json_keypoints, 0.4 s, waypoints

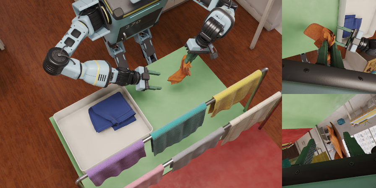R 437 -106 992, 30 80 -51, -86 47 22, 65. L 507 11 1162, -11 -40 -91, -23 -88 42, 8. Base. Camera 1141 -568 2372, -43 22 -87, 52 85 -4
{"right": {"points": [400.8, -202.3, 1053.0, 474.0, -125.8, 982.2, 400.8, -86.1, 1000.9]}, "left": {"points": [520.5, 59.8, 1271.0, 504.1, -1.0, 1167.9, 510.6, 23.5, 1156.2]}, "base": [0.0, 0.0, 0.000]}

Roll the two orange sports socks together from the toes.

{"right": {"points": [405.1, -194.1, 1050.1, 477.6, -116.9, 979.3, 404.1, -77.8, 998.0]}, "left": {"points": [520.4, 59.9, 1271.1, 504.2, -1.0, 1168.0, 510.8, 23.8, 1156.2]}, "base": [0.0, -0.2, 0.000]}
